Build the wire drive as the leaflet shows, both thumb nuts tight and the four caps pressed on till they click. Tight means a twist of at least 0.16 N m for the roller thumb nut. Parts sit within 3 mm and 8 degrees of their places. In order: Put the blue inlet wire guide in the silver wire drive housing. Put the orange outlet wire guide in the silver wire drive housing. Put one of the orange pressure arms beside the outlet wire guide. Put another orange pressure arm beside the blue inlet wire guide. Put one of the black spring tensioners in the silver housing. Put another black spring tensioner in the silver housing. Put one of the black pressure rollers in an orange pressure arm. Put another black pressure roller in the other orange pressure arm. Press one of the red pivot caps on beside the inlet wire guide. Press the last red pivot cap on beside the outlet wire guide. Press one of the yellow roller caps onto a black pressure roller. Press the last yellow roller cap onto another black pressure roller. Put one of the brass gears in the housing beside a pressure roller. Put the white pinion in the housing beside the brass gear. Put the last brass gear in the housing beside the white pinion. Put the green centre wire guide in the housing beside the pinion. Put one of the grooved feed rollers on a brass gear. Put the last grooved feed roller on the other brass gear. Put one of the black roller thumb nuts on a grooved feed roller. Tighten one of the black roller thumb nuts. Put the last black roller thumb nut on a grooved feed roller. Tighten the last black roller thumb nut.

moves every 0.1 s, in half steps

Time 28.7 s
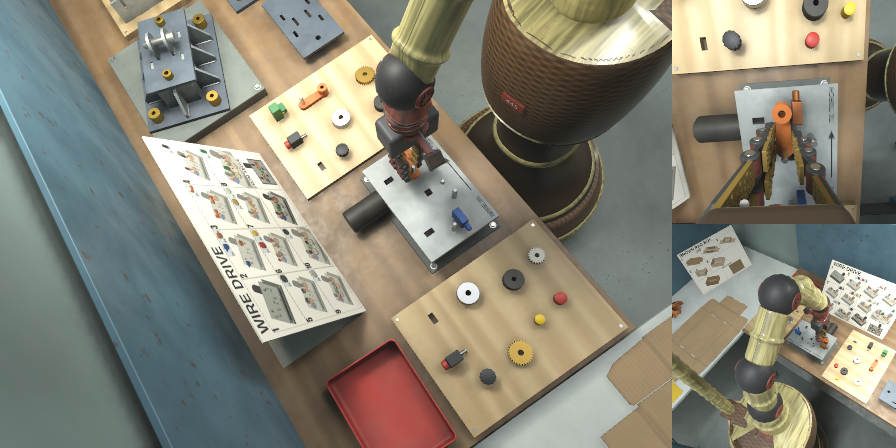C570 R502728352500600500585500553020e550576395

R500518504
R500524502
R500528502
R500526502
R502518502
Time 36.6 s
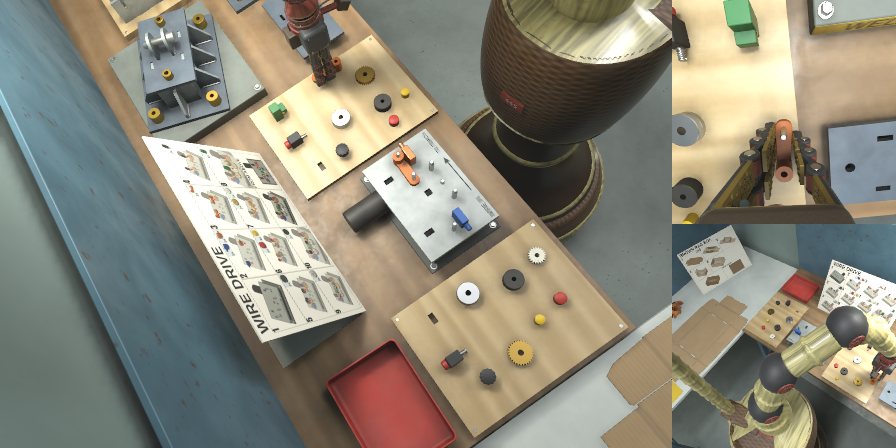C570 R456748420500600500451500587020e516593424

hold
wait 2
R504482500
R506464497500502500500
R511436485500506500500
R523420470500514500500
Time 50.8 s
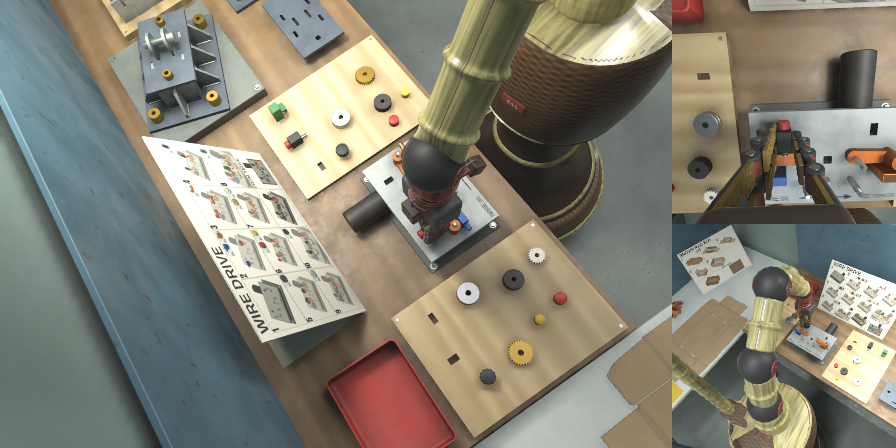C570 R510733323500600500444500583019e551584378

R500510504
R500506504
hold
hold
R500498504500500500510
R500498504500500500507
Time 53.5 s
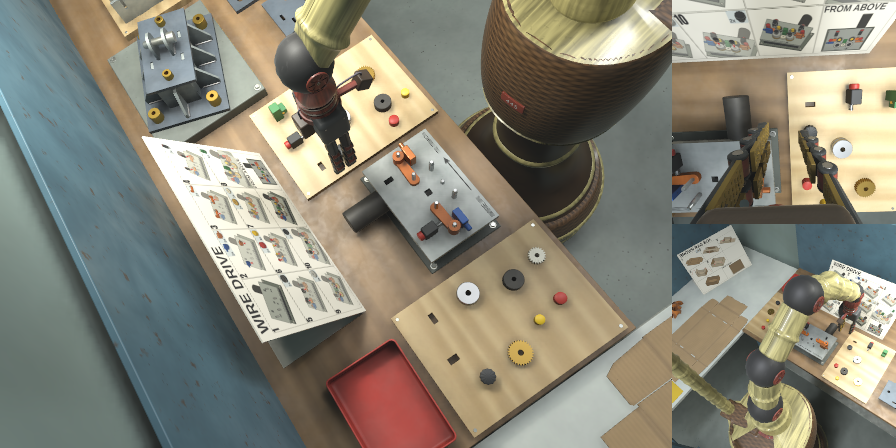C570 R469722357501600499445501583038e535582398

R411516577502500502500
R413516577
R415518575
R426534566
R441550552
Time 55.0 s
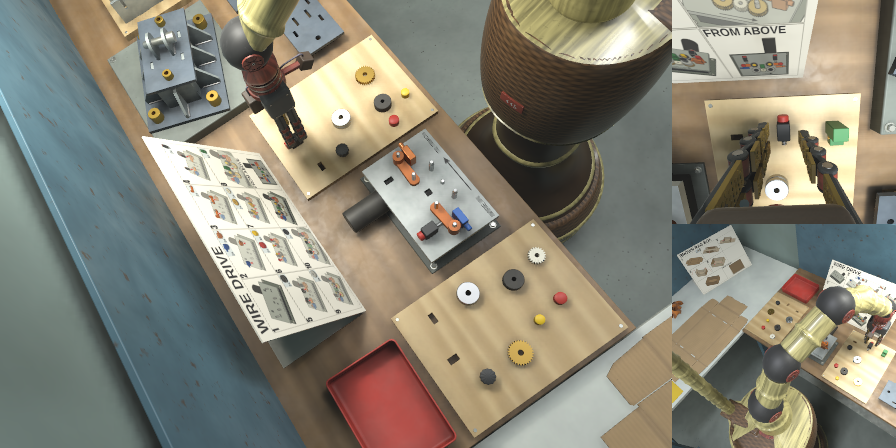C570 R442736379500600500445500583038e515595404

hold
hold
hold
R502506502
R502516502
R504530502
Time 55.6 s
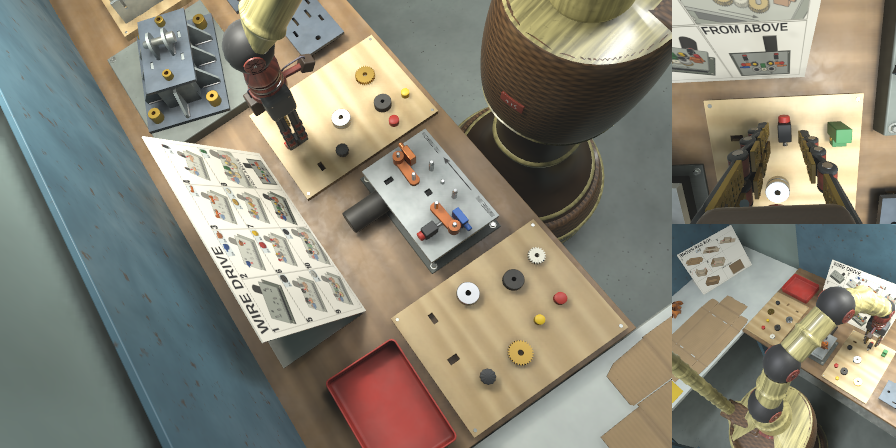C570 R442738379500600500445500583038e514596404

R502534502
R502530502
R502518500
R504508500
hold
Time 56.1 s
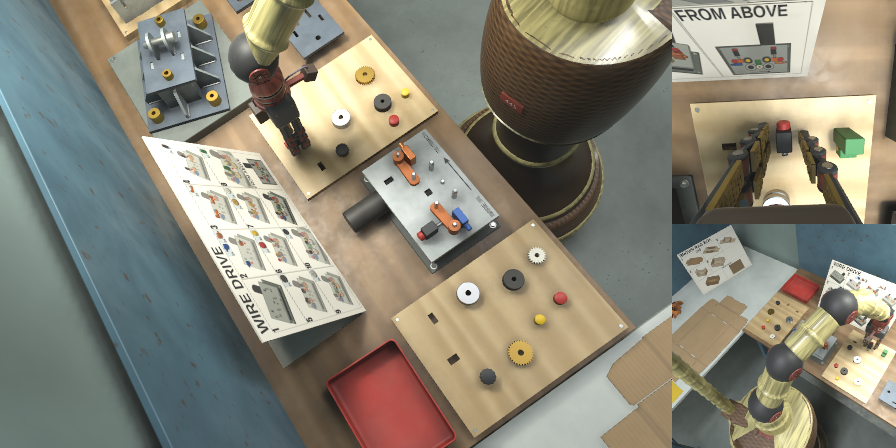C570 R442745379500600500445500583038e511600403

hold
R504496500500500500472
hold
hold
hold
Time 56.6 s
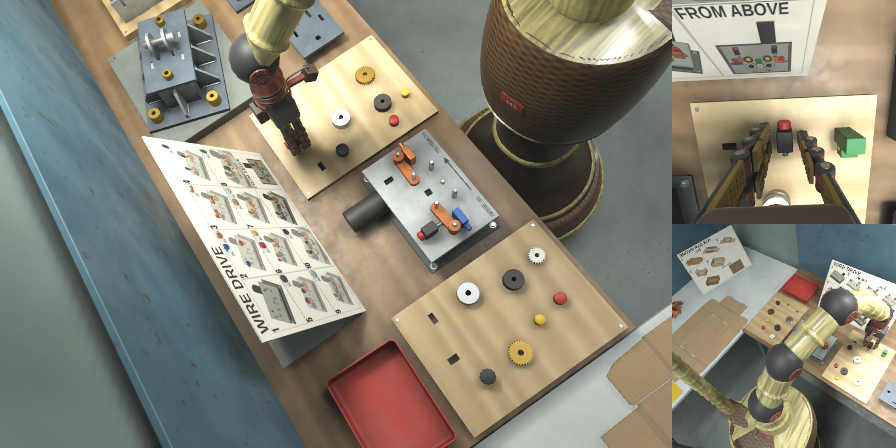C570 R442745379500600500445500583031e511600403

hold
hold
hold
hold
hold
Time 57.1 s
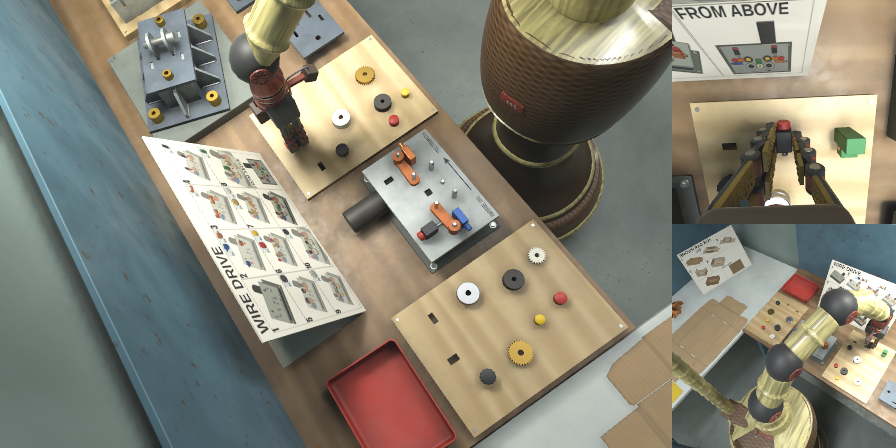C570 R442745379500600500445500583019e511600403

hold
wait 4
R502494502
hold
hold
hold
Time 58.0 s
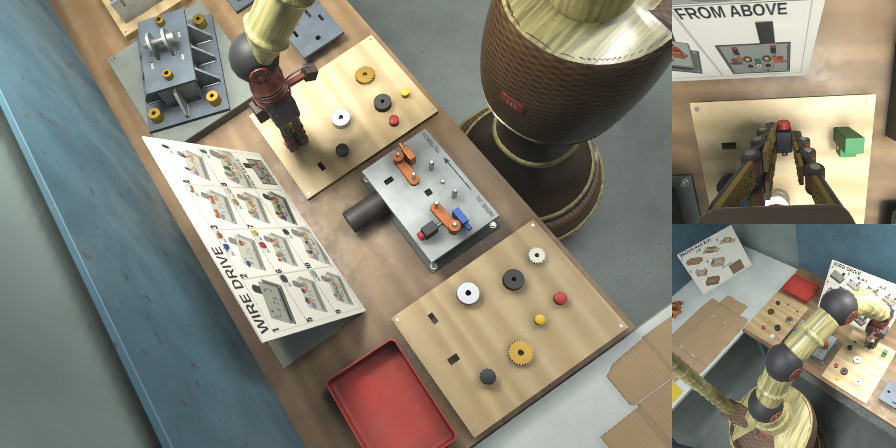C570 R442745379500600500445500583019e511600403

R504488500
R504476500
R510458495
R523446488
R548442473
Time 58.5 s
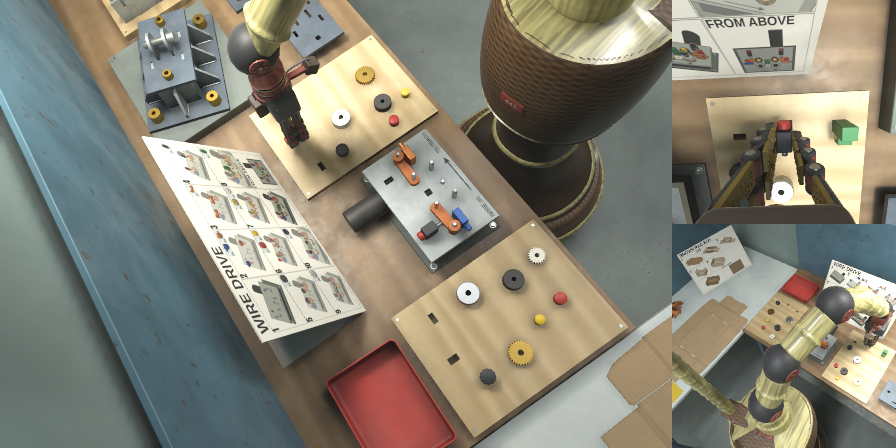C570 R445737378500600500445500583019e515595404

R572448459
R585454449
R589454449
R589454449
R587454449500498498500
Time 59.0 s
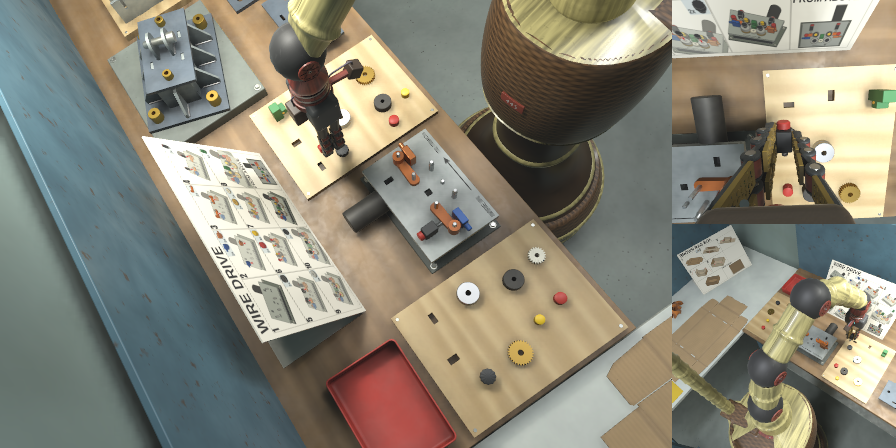C570 R466726365499600500445499583019e531584401

R587454449
R587456449
R589470449
R587492449
R568528461
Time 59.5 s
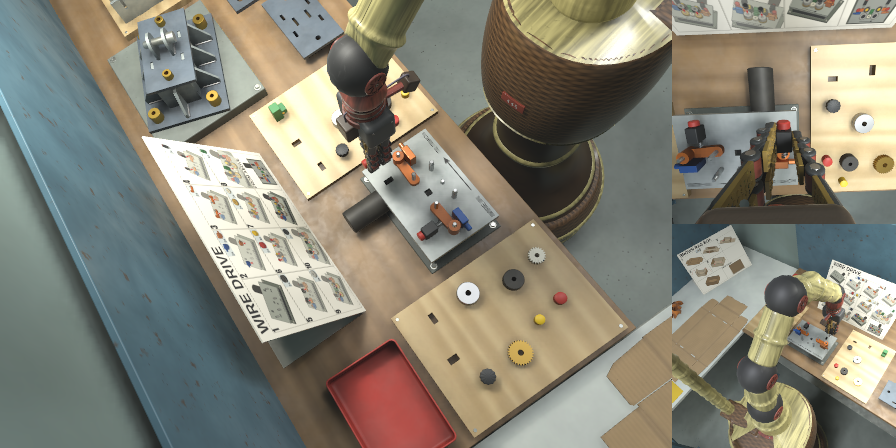C570 R488720352499600501444499583019e547576398

R544556473
R519558490
R506540497
R502516504
hold
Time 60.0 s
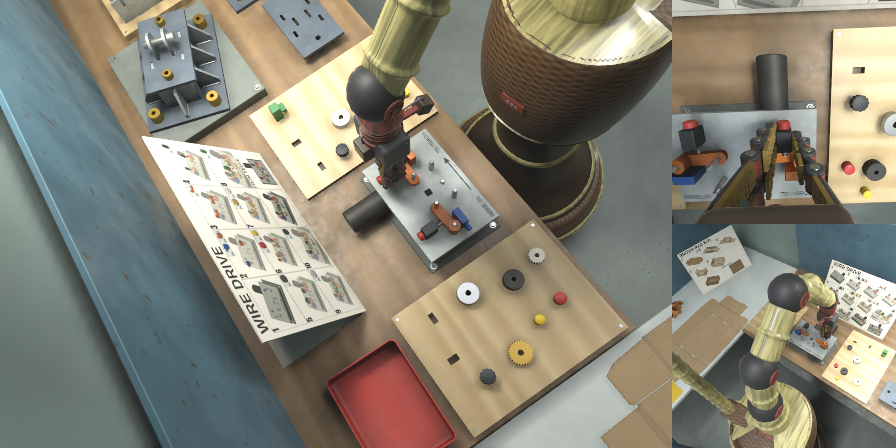C570 R492730350500600500444500583019e544580393

hold
hold
hold
hold
R498498502
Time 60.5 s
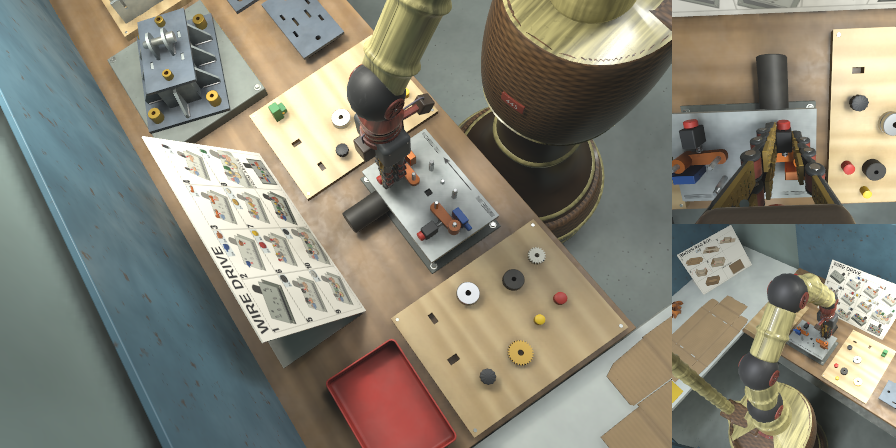C570 R492730350500600500444500583019e544580393

hold
R498498504
hold
hold
hold
R500502502
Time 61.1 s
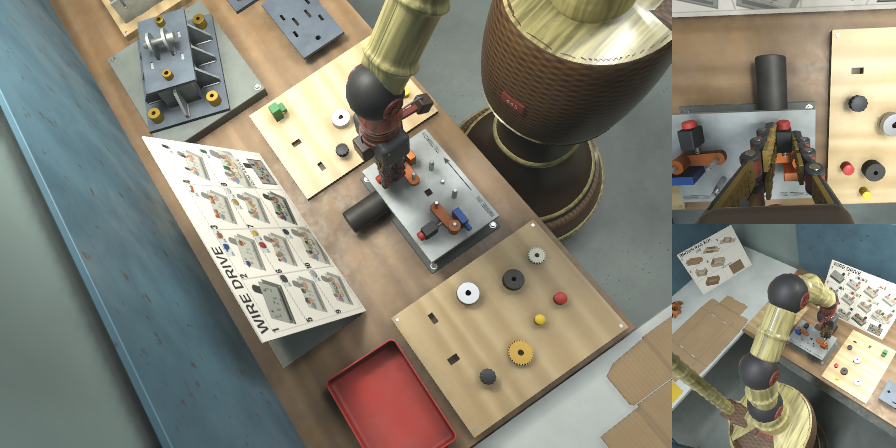C570 R492730350500600500444500583019e544581393

R500508502
R500508502
R500506502
R502504502
R502506502
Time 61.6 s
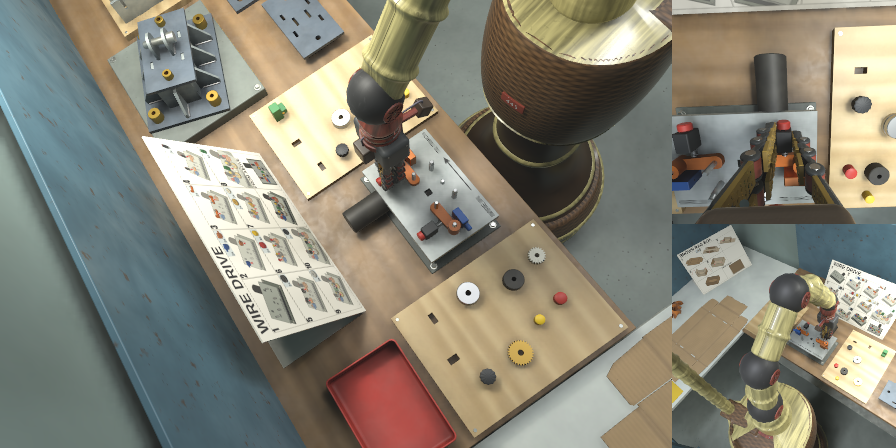C570 R492733350500600500444500583019e543582392

R500508502
R500510504
hold
hold
R500498504500500500510
R500498504500500500507
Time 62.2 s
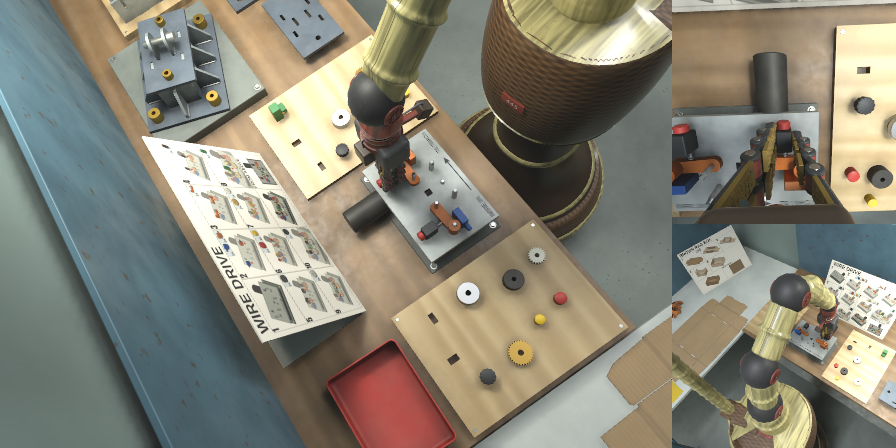C570 R492735350500600500444500583019e542583391

hold
hold
hold
hold
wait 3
R500486502
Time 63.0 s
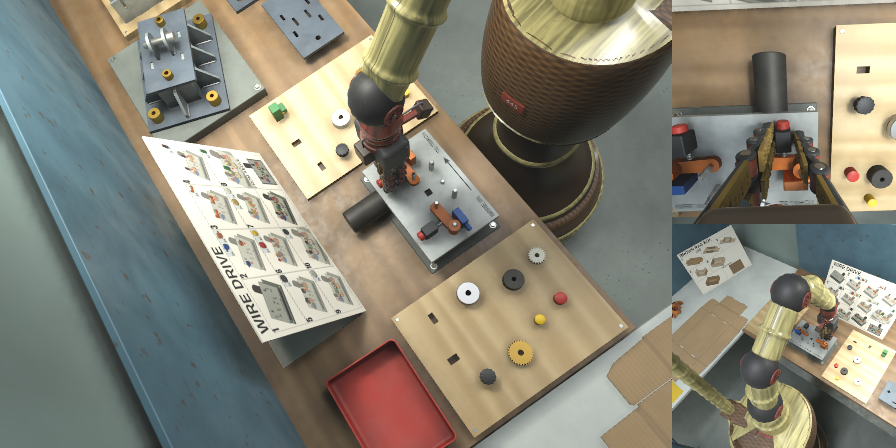C570 R492735350500600500444500583026e542583391

R500472502500500500530
R500448504500502500500
R501432510500506500500
R501426528500518500500
R501440548500530500500
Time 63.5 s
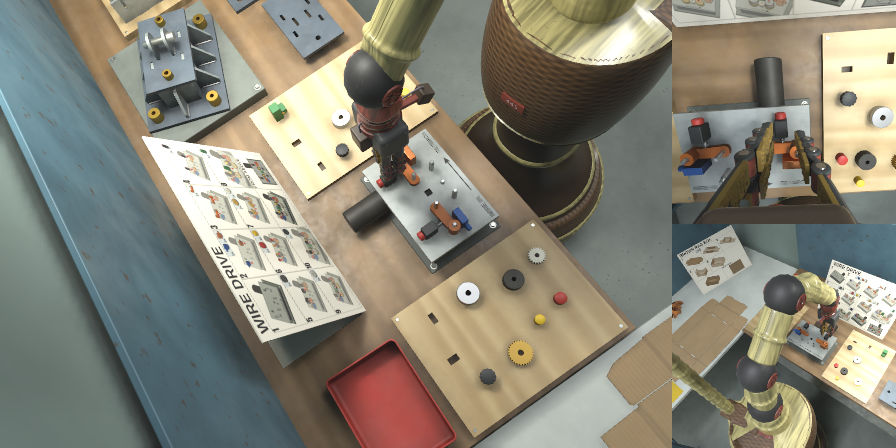C570 R492722352500600500449500586031e548576397

R498464559500538500500
R496488563500540498500
R496506561500540498500
R496514561500540500500
R498516561502540500500
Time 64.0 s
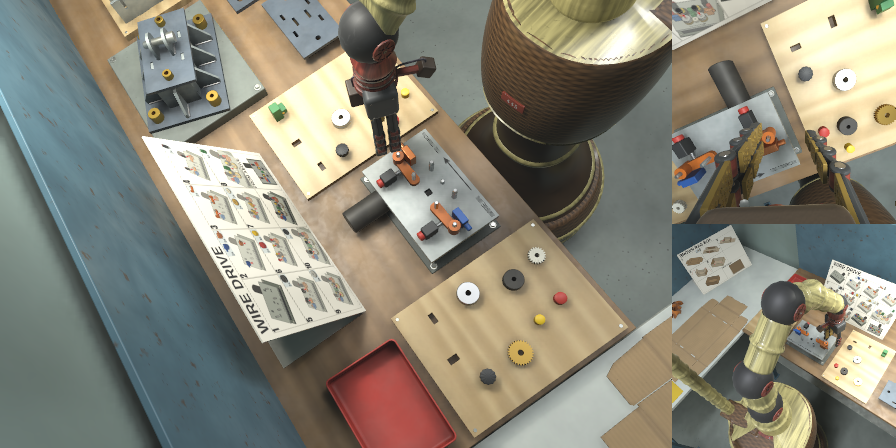C570 R491719366501600499478501597056e550573406

R500516560502540500500
R500518560502540500500
R498518561500540502500
R498518561500540502500
R500516560500540500500
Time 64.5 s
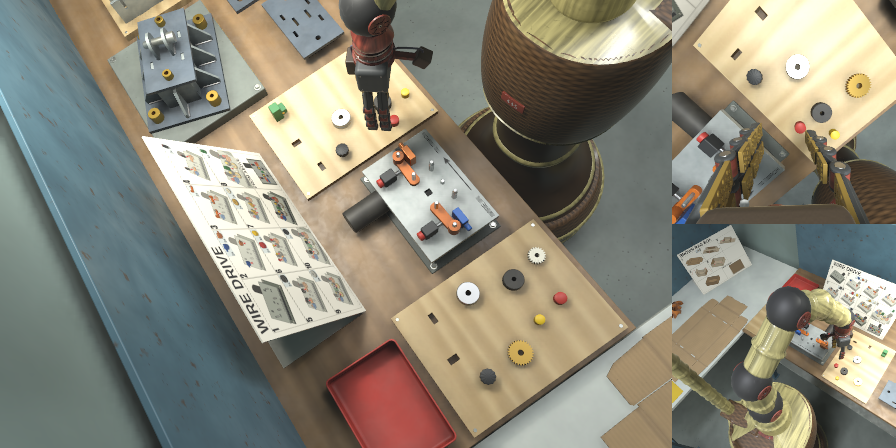C570 R490725382500600499517501599056e549573411

R500516560502540500500
R498518561502538500500
R498524557502536502500
R499532550502534500500
R501534534500524500500
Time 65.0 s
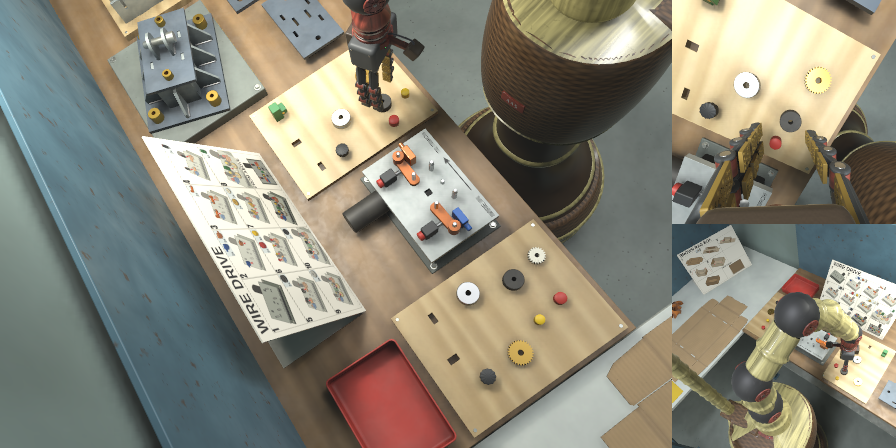C570 R489730396500600500546500589056e545575415

R502530518500512500500
R503516508
R502504502502500502500
hold
hold
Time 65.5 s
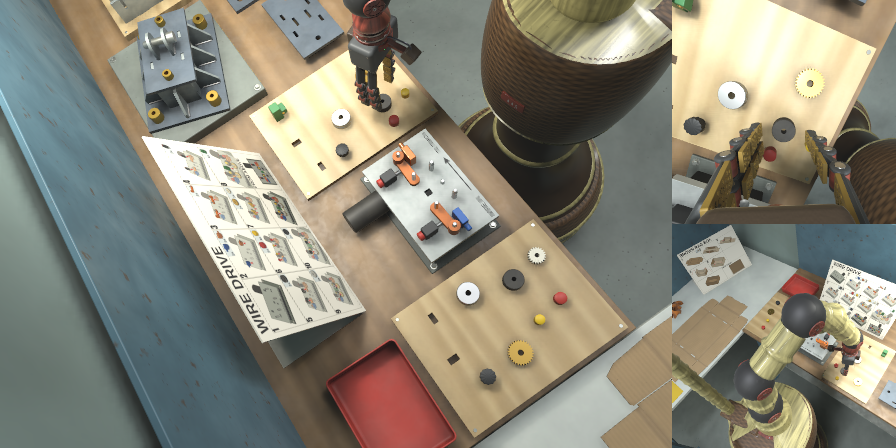C570 R489736399500600500553500585056e542578415

hold
hold
R504498500
hold
hold
hold
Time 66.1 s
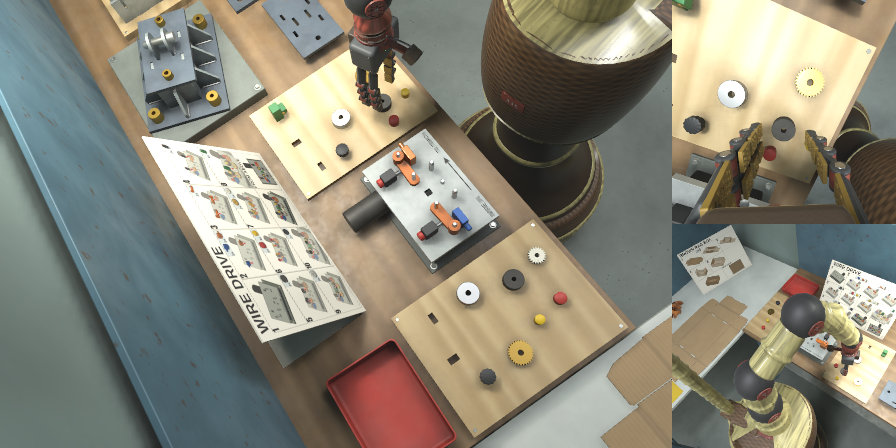C570 R489736399500600500553500585056e542578415

R502506500
R502520500
R504536500
R504546500
R504540500
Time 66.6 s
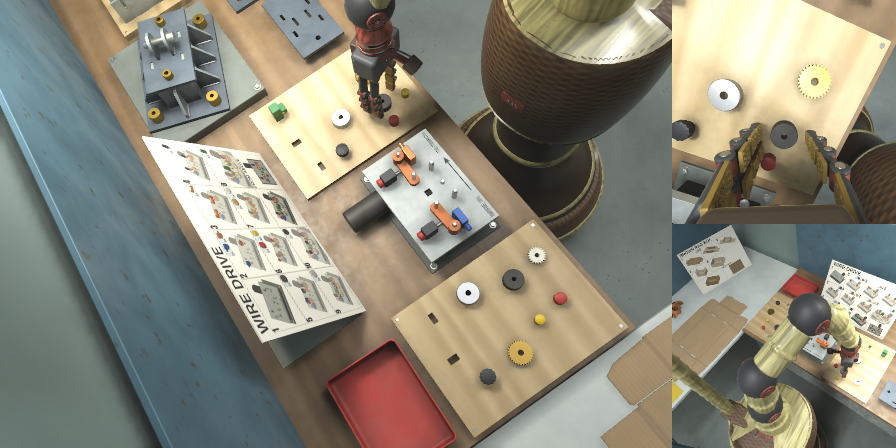C570 R489744399500600500553500585056e537581413

R504526502
R502508502
R502500502
hold
R502498500500500500472
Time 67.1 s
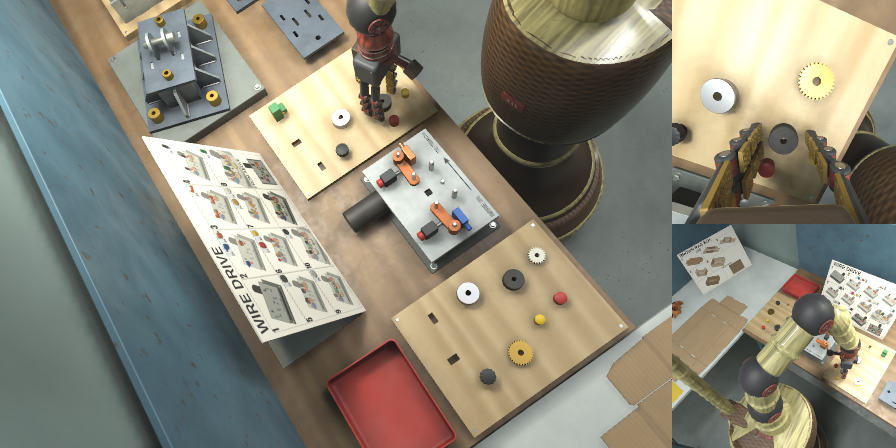C570 R489747399500600500553500585056e534584413

R502498500
hold
hold
hold
hold
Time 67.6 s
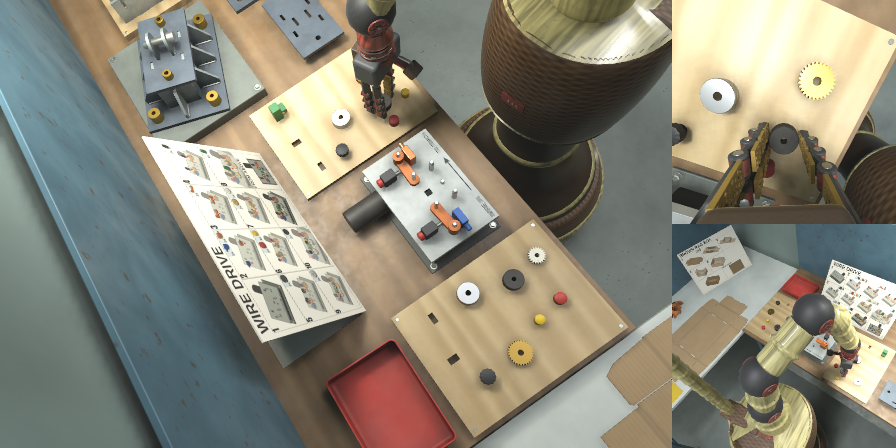C570 R489747399500600500553500585037e534584413

hold
hold
hold
hold
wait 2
R502484500
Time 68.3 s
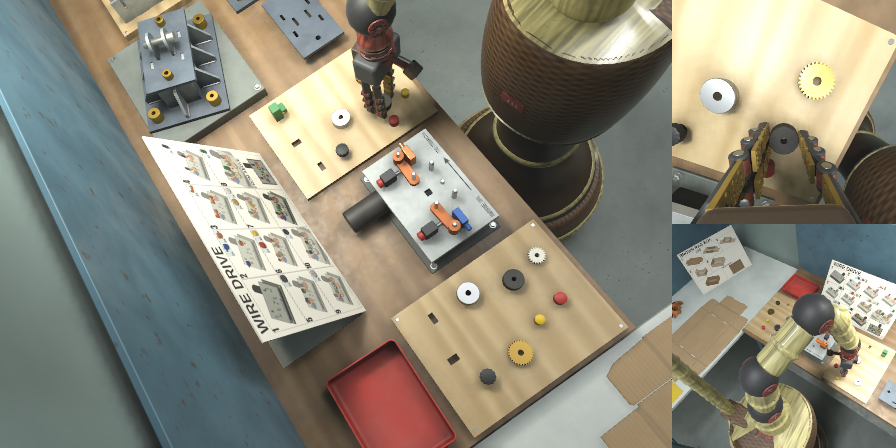C570 R489747399500600500553500585036e534584413

R502468500
R504440496
R507420487
R513412465
R520418440500498498500
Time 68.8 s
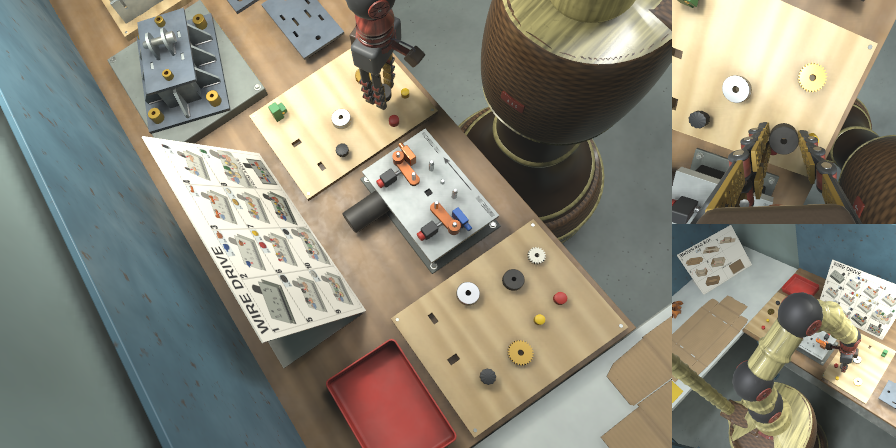C570 R490732396499600500553500585036e545576414

R526438417
R528458403500496498500
R532476396
R532482396498496500500
R532484396496496500500
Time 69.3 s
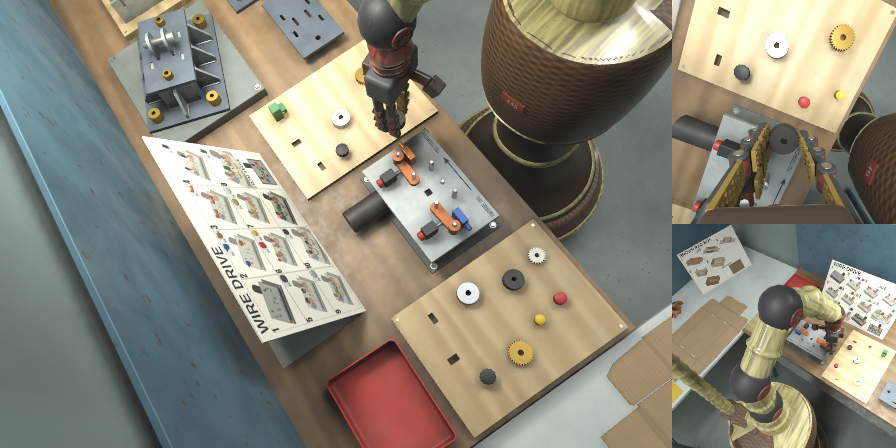C570 R497723372500600501551499586036e554572407

R532484398496496498500
R531494404498496498500
R526506417
R517518446
R508520475
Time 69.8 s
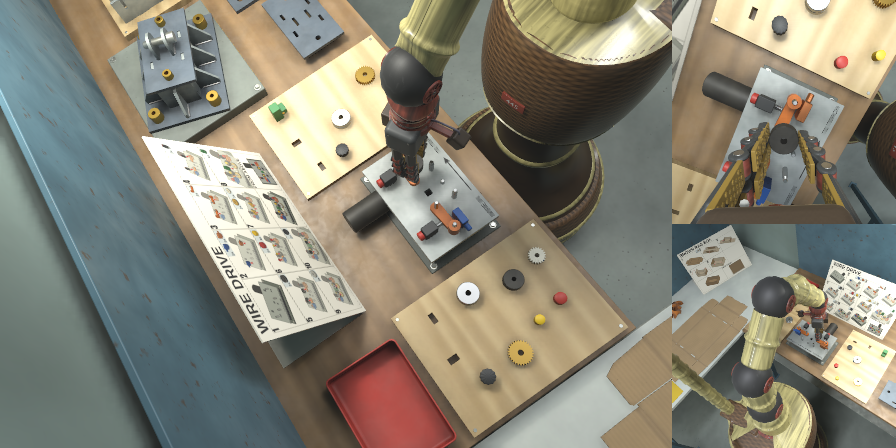C570 R504722351500600501549499587036e554574397

R504514496
R500502502498498500500
hold
hold
R500502502
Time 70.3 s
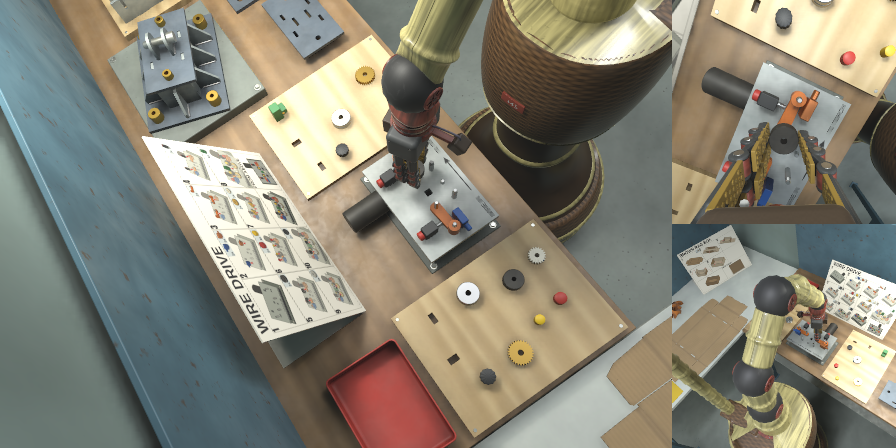C570 R504725349500600500548500588036e553575396

R498508502
R498508502
R500506502
R502508502
R502512504
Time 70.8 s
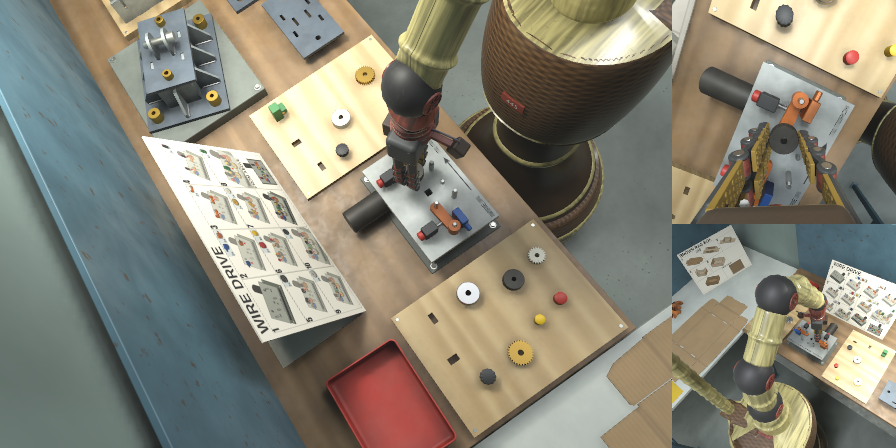C570 R504727349500600500548500588036e552577395

R500518504
R500524502
R500520502
R500512502
hold
